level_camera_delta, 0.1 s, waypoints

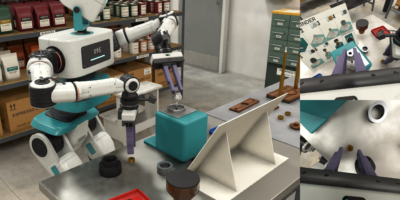R -78 664 1226, 0 100 0, -7 0 -100, 48. L 99 464 1325, 23 62 -75, -95 0 -30, 21. Base. Camera 729, 0 36 93, 100 1 0

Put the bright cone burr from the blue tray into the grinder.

R500500500500501499500 L500506500500500500480 B500500500
